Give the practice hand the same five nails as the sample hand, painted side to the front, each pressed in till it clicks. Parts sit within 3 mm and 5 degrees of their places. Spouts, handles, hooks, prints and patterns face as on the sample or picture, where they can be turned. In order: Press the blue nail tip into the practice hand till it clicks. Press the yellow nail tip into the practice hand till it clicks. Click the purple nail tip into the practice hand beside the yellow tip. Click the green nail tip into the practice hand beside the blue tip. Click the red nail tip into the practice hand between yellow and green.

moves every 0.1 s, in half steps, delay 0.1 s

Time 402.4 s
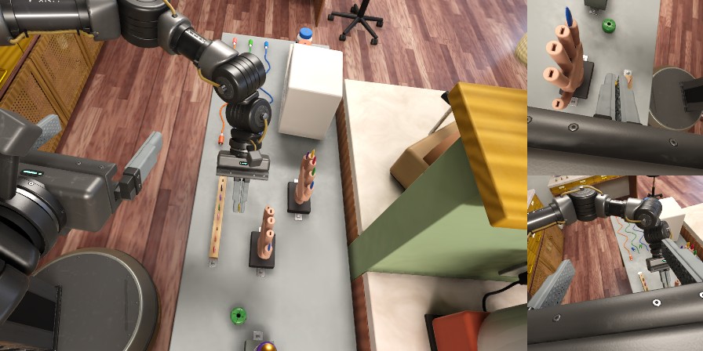C559 R463580310515537592599496485110e474570191 L506671328496573432400500505003e452606402

L544476497
L538484497
L527492499
L519496499
L508498500
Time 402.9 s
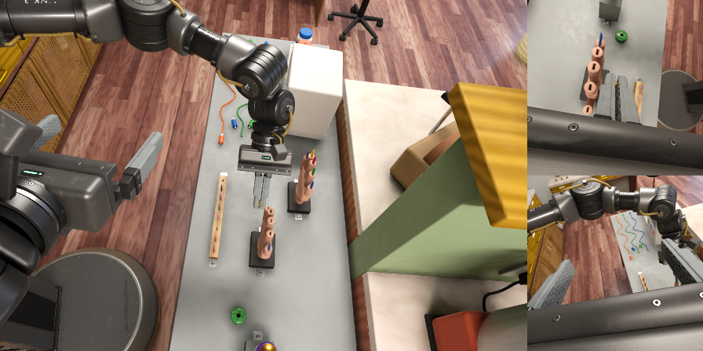C559 R463580310515537592599496485110e474570191 L516664327496573432400500505003e457599391

hold
hold
hold
L511504499500500500490
L523508498
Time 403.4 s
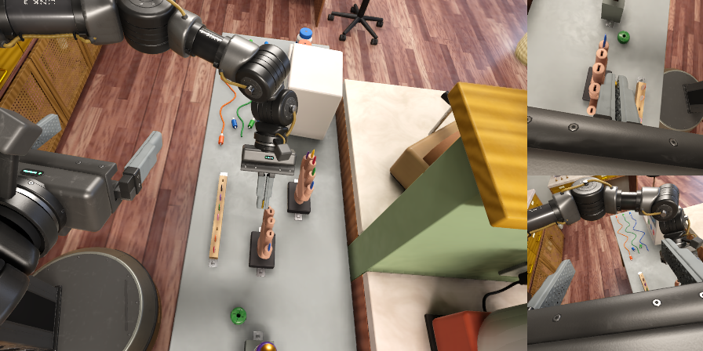C559 R463580310515537592599496485110e474570191 L518664327497573432400500505003e458599389

L530510497
L527510499
L516510500
L506510501
L500512500
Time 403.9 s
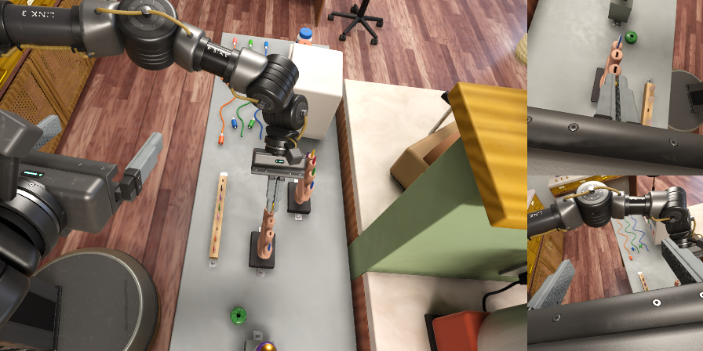C559 R463580310515537592599496485110e474570191 L523666327497573432400500505002e460599379

L500514500
L500516500
L500518500
L500522500
L500522500e501514490
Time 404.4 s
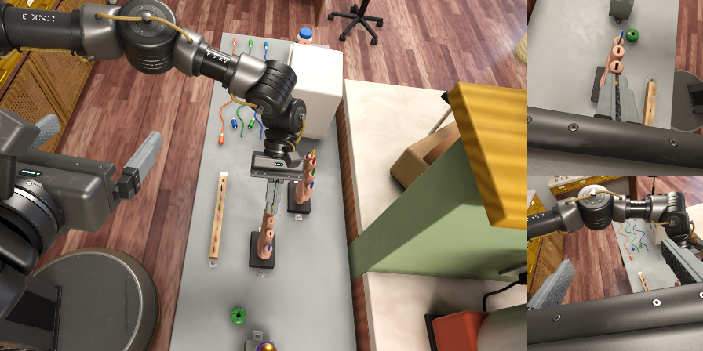C559 R463580310515537592599496485110e474570191 L523670327497573432400500505002e460601378

L500522500e501514490
L500524500e500514492
L500518500e500508498
L500510500e500502500
L500504500e500498502
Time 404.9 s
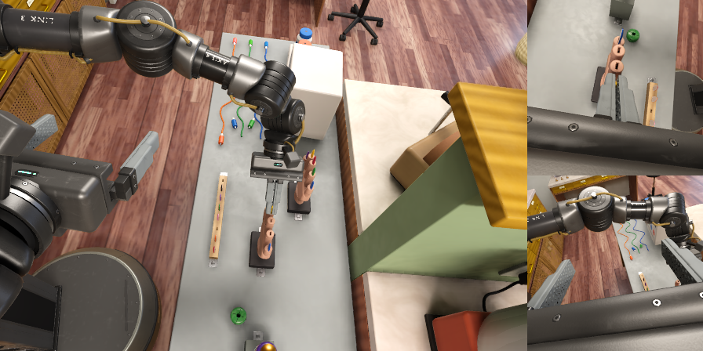C559 R462580310515537592599496485110e474570191 L523670327497573431400501505002e460602377

L500502500e500498502
hold
hold
L500502500500500500519
hold
hold
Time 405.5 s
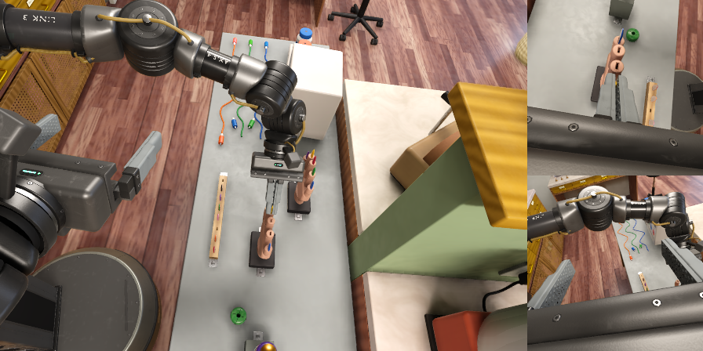C559 R463580310515537592599496485110e474570191 L523670327497573432400500505005e460601377

hold
L500496502
L499486504
L498470508
L492448515
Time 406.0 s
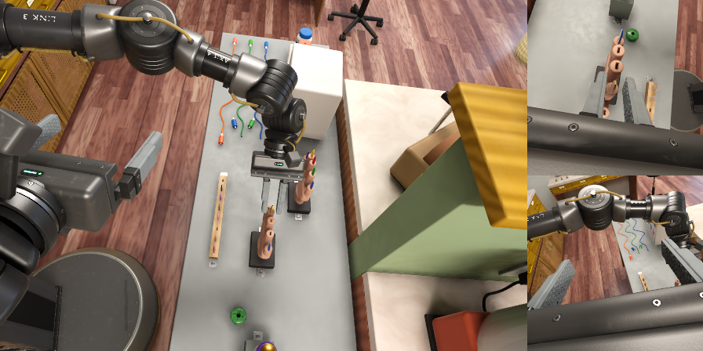C559 R463580310515537592599496485110e474570191 L523668327497573432400500505021e460601378

L478438521
L444466527e471500604
L411504533
L406548546
L419576558
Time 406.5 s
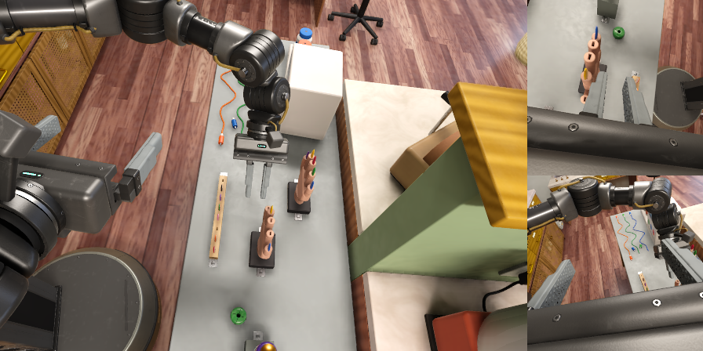C559 R463580309515537592599496485110e474570191 L511662333497573432400500505021e455599397

L435598562
L445606562
L451608562
L457604555
L469600540
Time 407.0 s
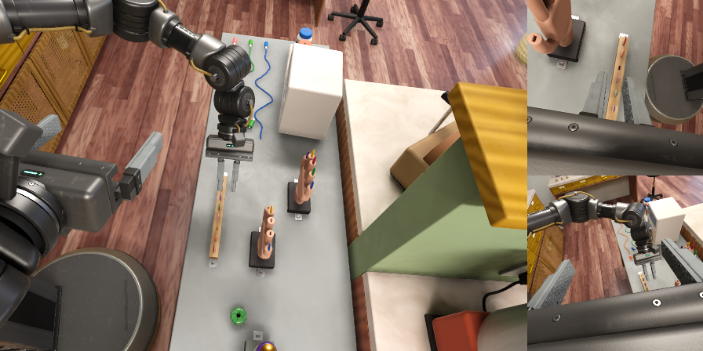C559 R463580310515537592599496485110e474570191 L496686348497573432400500505021e443614416

L485590519
L495576505
L500562500
L500544498
L500530500
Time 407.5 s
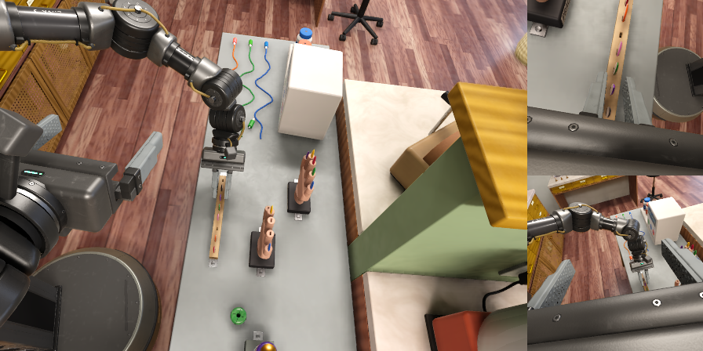C559 R463580310515537592599496485110e474570191 L493706352496573431400500505021e440625415

L500514502
hold
hold
L500498498
hold
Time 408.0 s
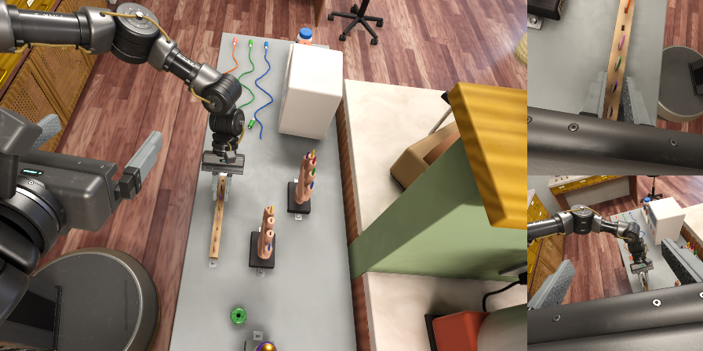C559 R463580310515537592599496485110e474570191 L493709352497573432400500505021e440627413

hold
L500500500500500500479
hold
hold
hold
hold
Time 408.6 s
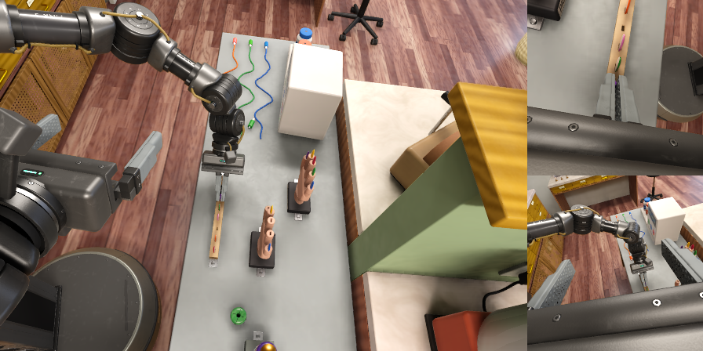C559 R463580310515537592599496485110e474570191 L493708352497573432400500505003e440627413

hold
L500486500
L502468499500500500507
L506438493
L514418485
L532414463
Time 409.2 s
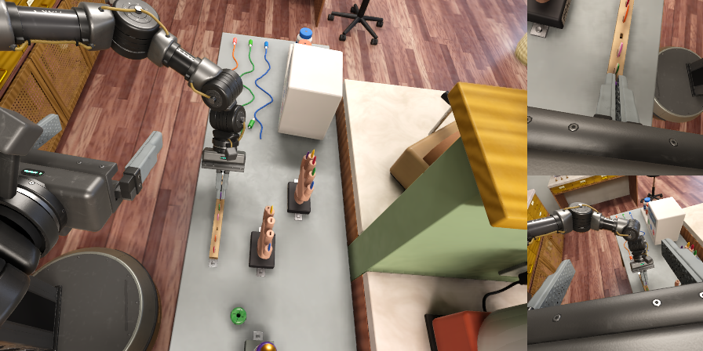C559 R463580310515537592599496485110e474570191 L494702352497573432400500505002e440624415

L552422441500500500500
L560434435
L560440443
L556452457
L553464470
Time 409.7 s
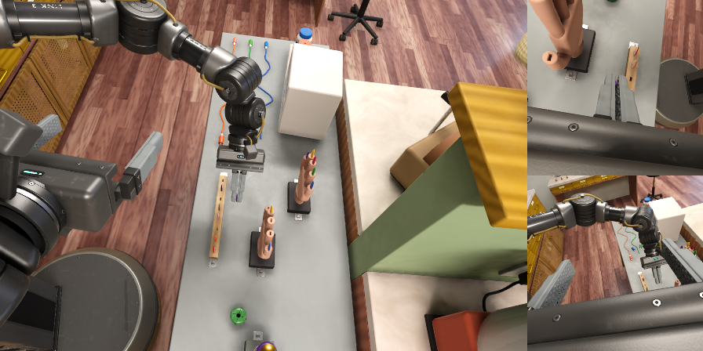C559 R463581310515537592599496485110e474570191 L505684339497573432400500505003e449613406

L548476483
L542484490
L532492496
L521496497
L510498501
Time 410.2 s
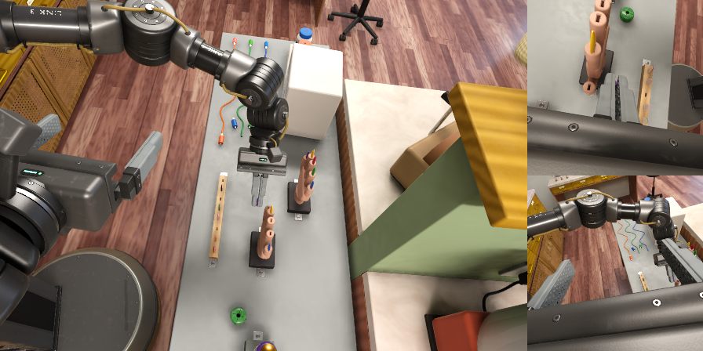C559 R463580310515537591599496485110e474570191 L516678335497573432400500505003e457607390

hold
hold
hold
hold
L511504499500500500490
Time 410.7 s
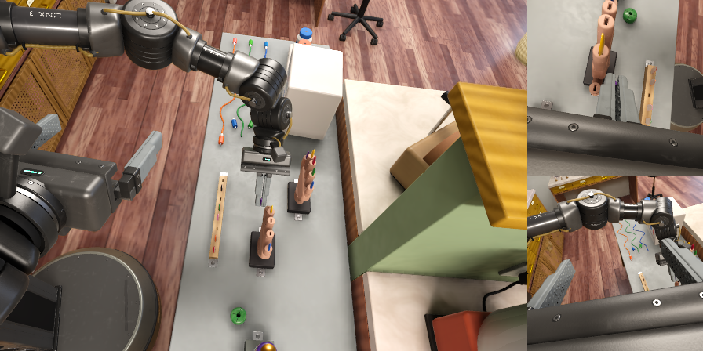C559 R463580310515537592599496485110e474570191 L518678335497573432400500505003e457607388

L523508498
L530512497
L528510497
L517510498
L506510501
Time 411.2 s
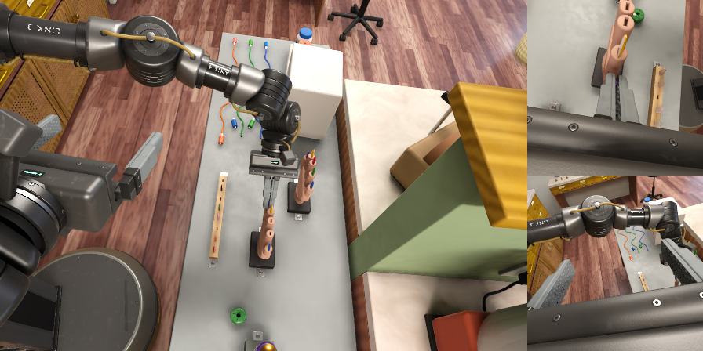C559 R463580310515537592599496485110e474570191 L523680334497573432400500505002e460608376

L500512502
L500514502
L500516500
L500518500
L500520500
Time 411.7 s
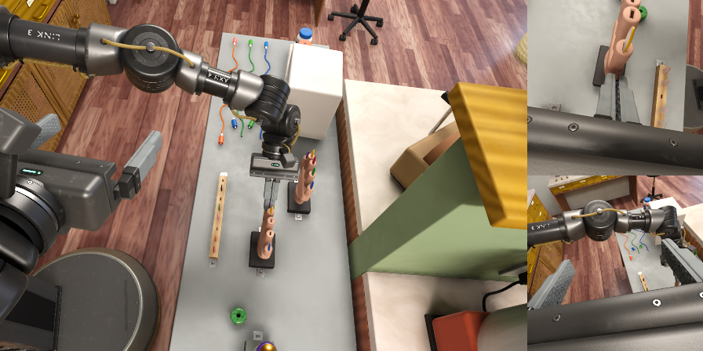C559 R463580310515537592599496485110e474570191 L523682335497573431400500505002e460610374

L500522500
L500524500
hold
L500518500
L500510500
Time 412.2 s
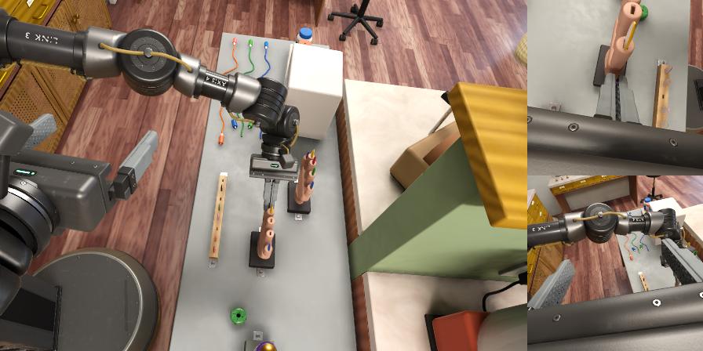C559 R462580310516537592599496485110e474570191 L523683335497572431400501505002e459612373

L500506500e500492516
L500502500e499490520
hold
hold
hold
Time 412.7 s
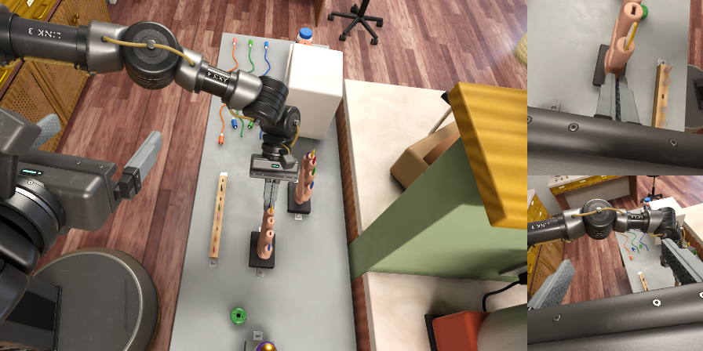C559 R463580310515537592599496485110e474570191 L523683335497573432400500505002e459610376

L500502500500500500519
hold
hold
hold
L500492500
L499480504
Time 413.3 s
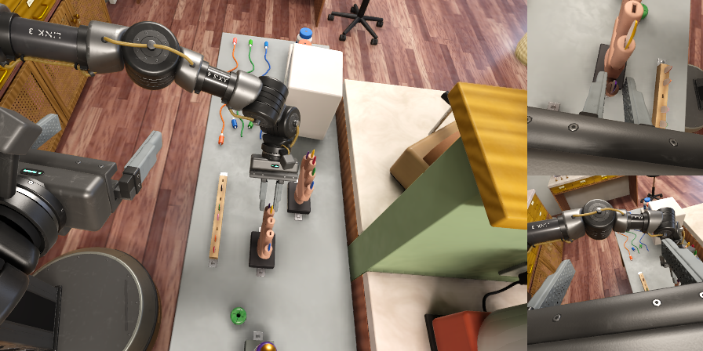C559 R463580310515537591599496485110e474570191 L523684335497573432400500505021e459610376

L497460512
L489442520
L465446522
L429474519
L403508517e447526637
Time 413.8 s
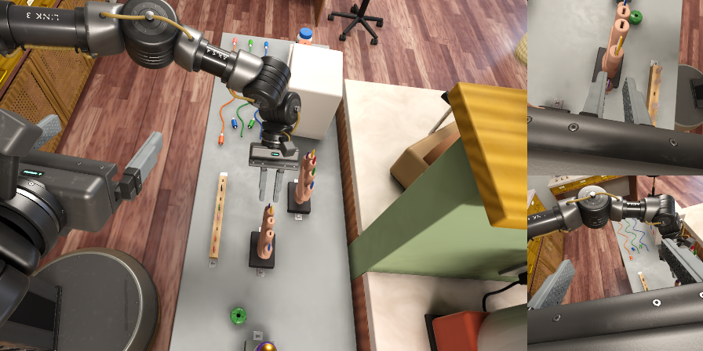C559 R463580310515537592599496485110e474570191 L521674337497573432400500504021e458603387

L399542522e437554616
L405572525
L415592526
L432596522
L459594514
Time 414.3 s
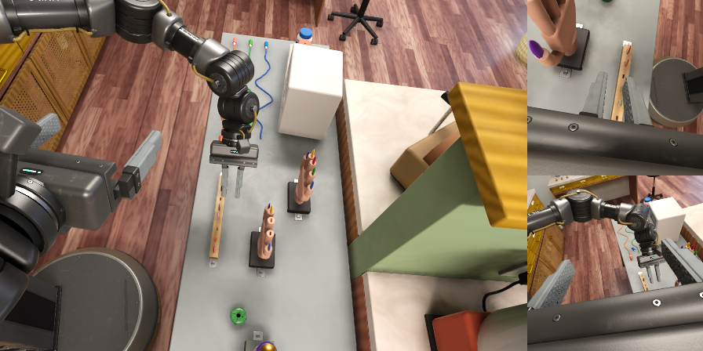C559 R463580310515537592599496485110e474570191 L498685343497573432400500504021e444614414

L482588506
L494574499
L498558500
L500540500
L500524500
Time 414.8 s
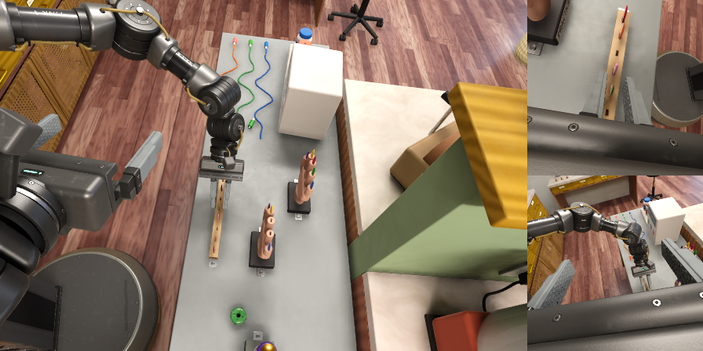C559 R463580310515537591599496485110e474570191 L493705345497573431400500505021e442625413

L500510500
hold
hold
L500500500500500500479
hold
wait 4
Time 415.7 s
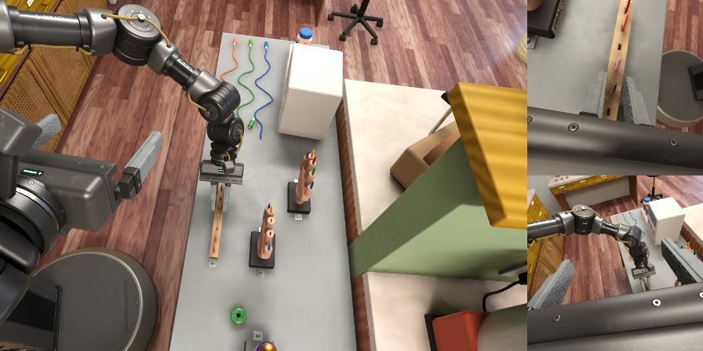C559 R463580310515537592599496485110e474570191 L493709345497573431400500505021e442627411

hold
hold
hold
hold
L500484500
L500466498500500500507
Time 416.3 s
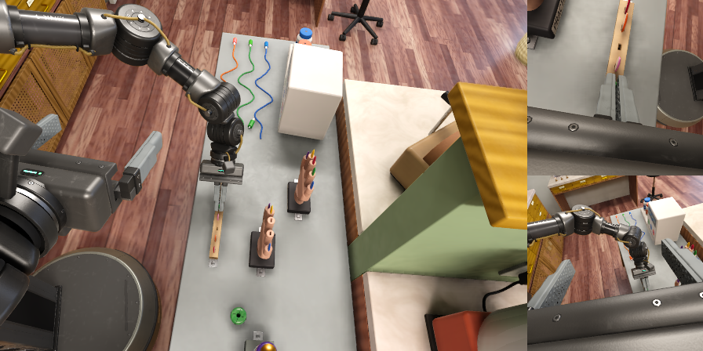C559 R463580310515537592599496485110e474570191 L493709345497573431400500505002e442627411

L504434493
L509412482
L522396454
L533396428
L539404411
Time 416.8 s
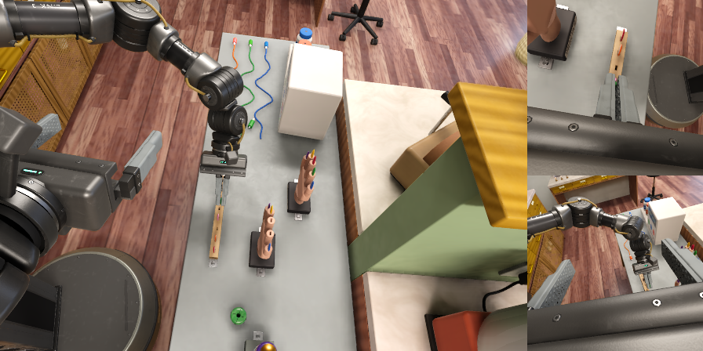C559 R463580310515537591599496485110e474570191 L495692341497573431400500504003e443618414

L542412409
L542424418
L543434430
L545446445
L548458458
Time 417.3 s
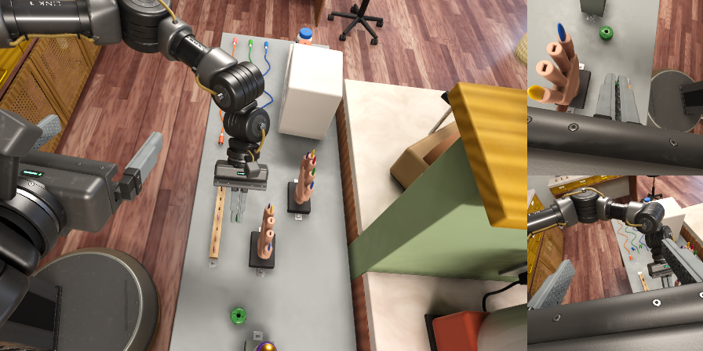C559 R463580310515537592599496485110e474570191 L505671320496573432400500505003e454607399

L546472473
L542480482
L529490493
L519494497
L510498501
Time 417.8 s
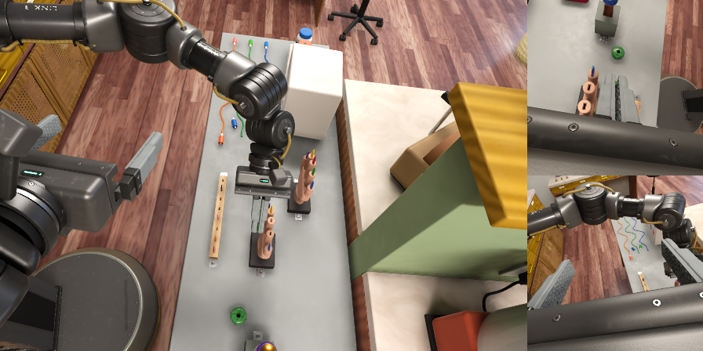C559 R463580310515537592599496485110e474570191 L515664313496573431400500505003e459600385

hold
hold
hold
L512504501500500500490
L523508500
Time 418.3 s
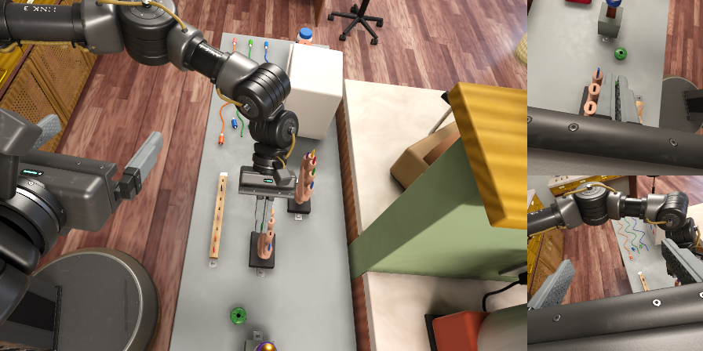C559 R463580310515537592599496485110e474570191 L517664313497573431400500505003e459600383

L528510497
L526510496
L517510498
L508510500
L501512502
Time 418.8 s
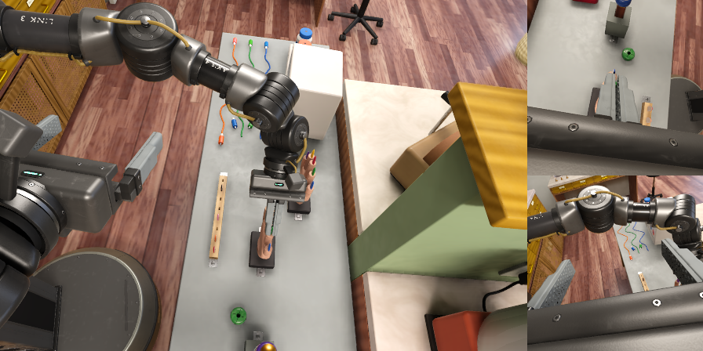C559 R463580310515537592599496485110e474570191 L523666313497573432400500505002e461600373

L500514502
L500516502
L500518500
L500522500
L500522500
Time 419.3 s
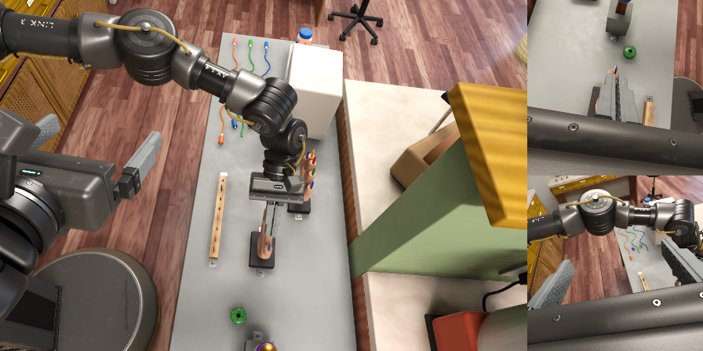C559 R463580310515537592599496485110e474570191 L523669313497573431400500505002e461602371

L500524500
hold
L500518500
L500510500
L500506500
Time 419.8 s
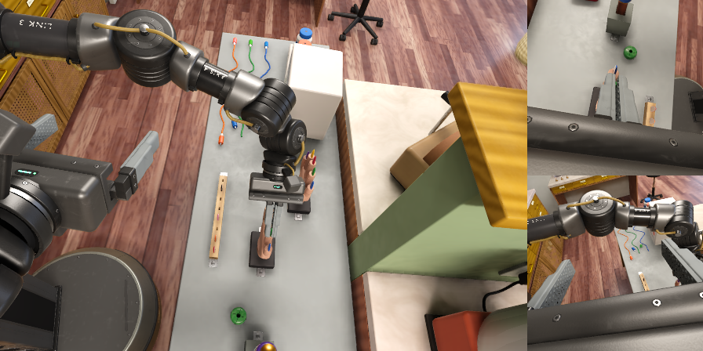C559 R462580310516537592599496485110e474570191 L523669313497572431400501505002e461602371

L500502500
hold
hold
L500502500500498500519
hold
L500502500500500500500
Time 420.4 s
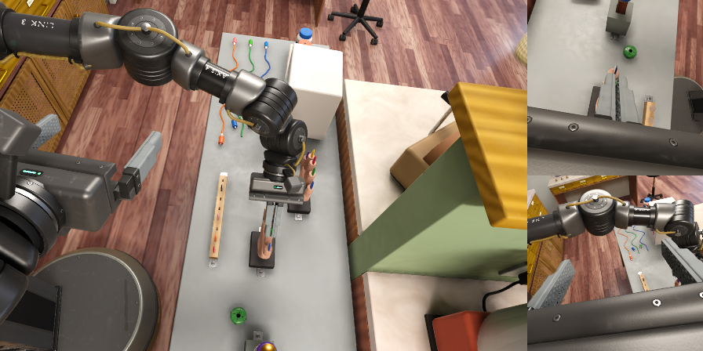C559 R463580310515537592599496485110e474570191 L523669313497573431400500505002e461602372

hold
hold
hold
L500490502
L499476506e501488504
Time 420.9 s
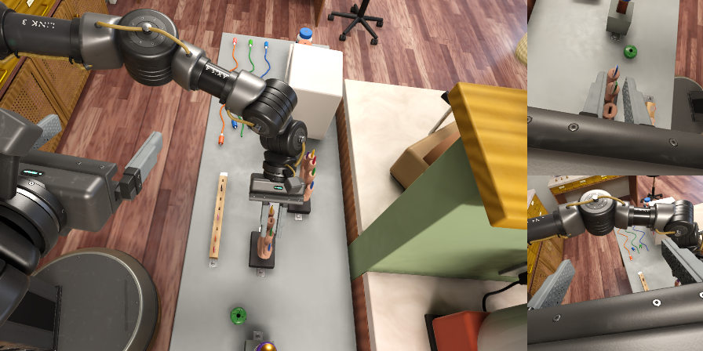C559 R463580310515537592599496485110e474570191 L523670313497573431400500505021e461602372

L490456514
L474438520
L446456519
L410502512
L394560504
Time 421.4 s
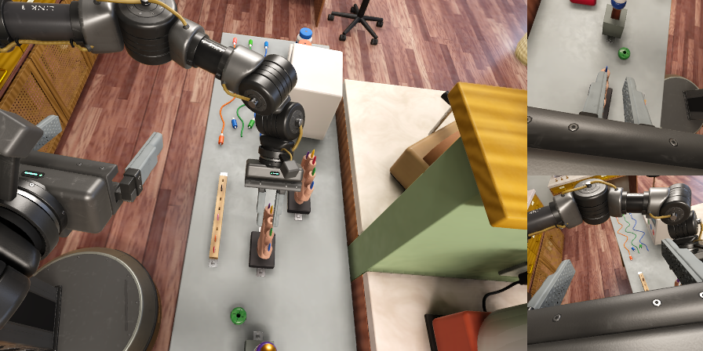C559 R463580309515537592599496485110e474570191 L518660316497573432400500504021e459597384

L405598499
L421622492
L433630489
L449624491
L464614495
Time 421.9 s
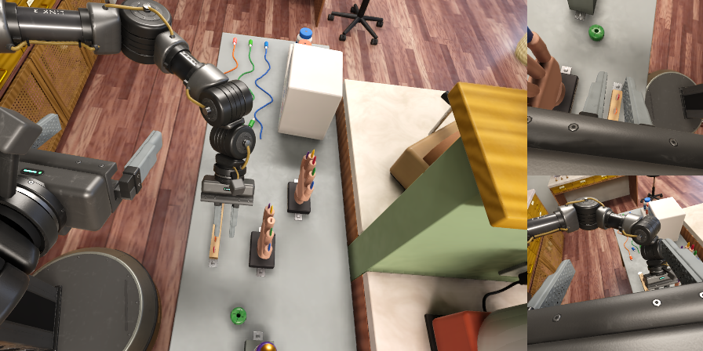C559 R463580310515537592599496485110e474570191 L496683316497573432400500504021e450618401

L482596499
L494580500
L500560500
L500540500
L500522500
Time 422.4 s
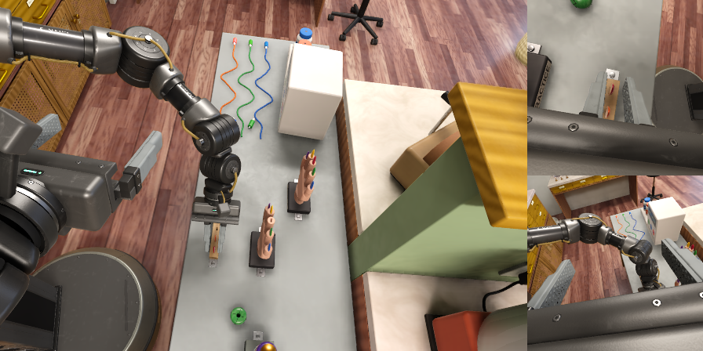C559 R463580310515537591599496485110e474570191 L491706315497573431400500505021e447631398

hold
hold
L500500500
hold
L500500500500500500479
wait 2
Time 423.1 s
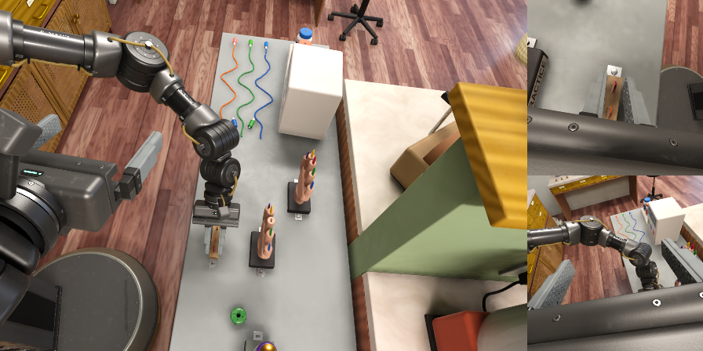C559 R463580310515537592599496485110e474570191 L491709315497573431400500505021e447632397

hold
hold
hold
L500486500
L500470500500500500507
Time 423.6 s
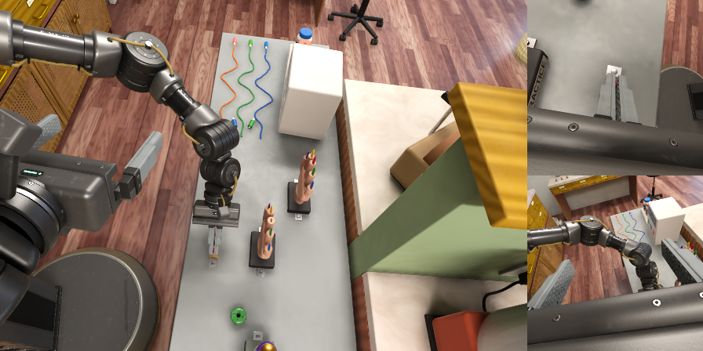C559 R463580310515537592599496485110e474570191 L491709315497573431400500505002e447632397

L504442501
L505418503
L522396510
L536384513
L546388516
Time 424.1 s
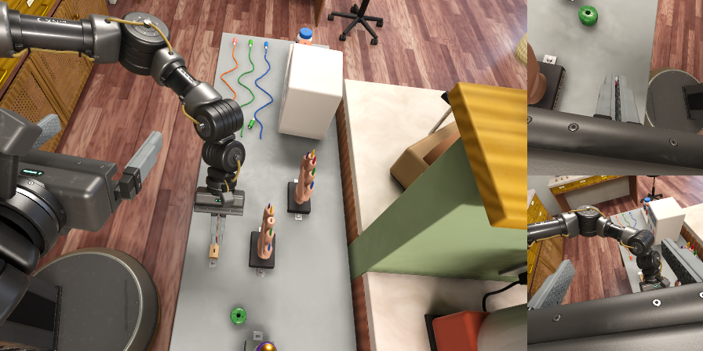C559 R463580310515537592599496485110e474570191 L494690316497573431400500504003e448624401

L550398515
L550412513
L550426513
L551442511
L550458507
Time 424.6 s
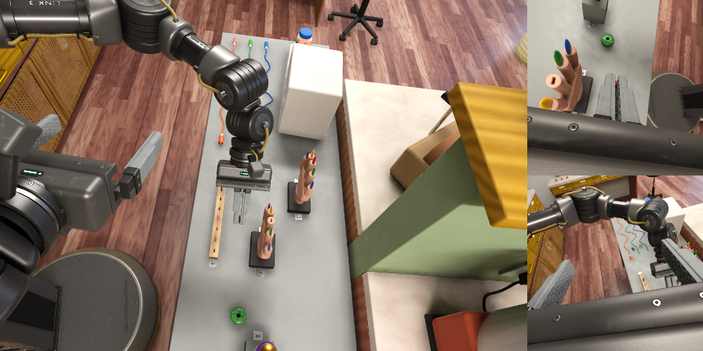C559 R463580310515537592599496485110e474570191 L507667320497573431400500504003e454607399

L545474501
L539484500
L529490499
L518496501
L508498500
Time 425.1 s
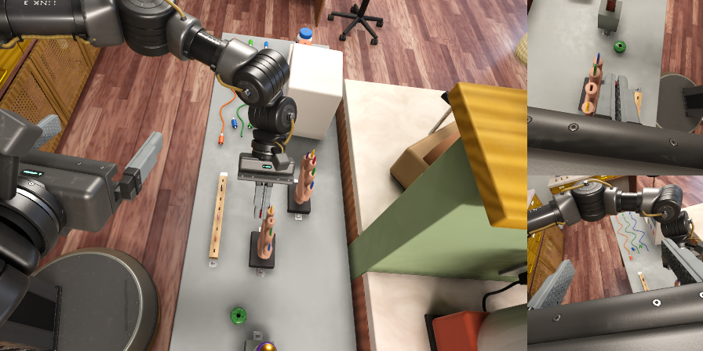C559 R463580310515537592599496485110e474570191 L516662320497573431400500505003e458599388

L502500500
hold
hold
hold
L513502499500500500490
L523506498
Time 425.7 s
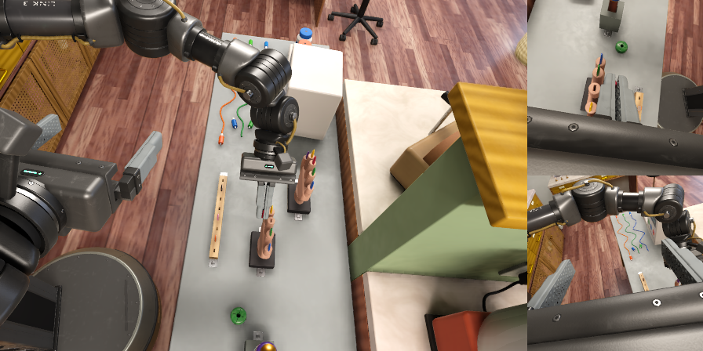C559 R463580310515537592599496485110e474570191 L517662320497573431400500505003e458598387

L530510497
L525510498
L517510498
L506510500
L500512502
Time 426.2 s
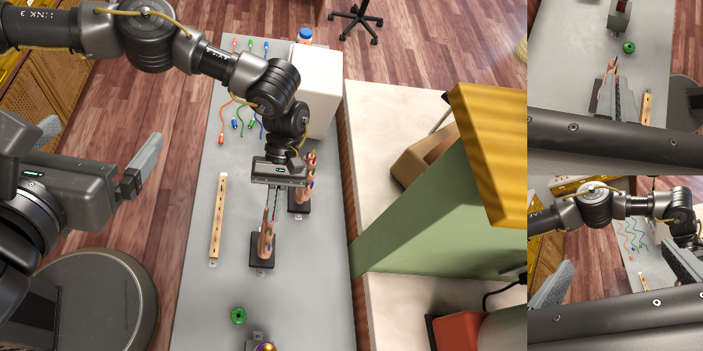C559 R463580310515537592599496485110e474570191 L523664320497573431400500505002e461598376

L498514501
L500516500
L500518500
L500522500
L500526500
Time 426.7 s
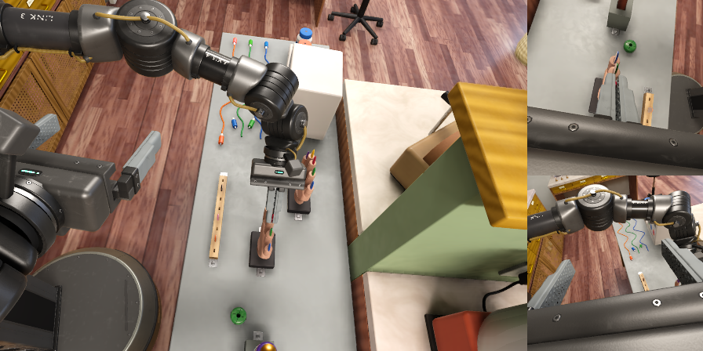C559 R463580310515537592599496485110e474570191 L523666320497572431400500505002e461600375

L500524500
hold
L500518500
L500510500e501504494
L500506500
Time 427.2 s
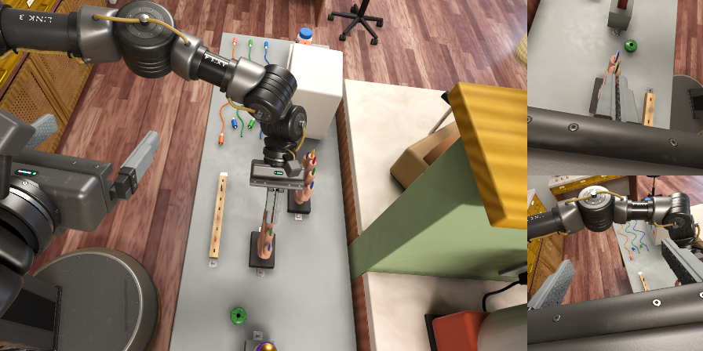C559 R462580310516537592599496485110e474570191 L523667320497572431400501505002e461601375

L500502500
hold
hold
L500502500500500500519
hold
hold
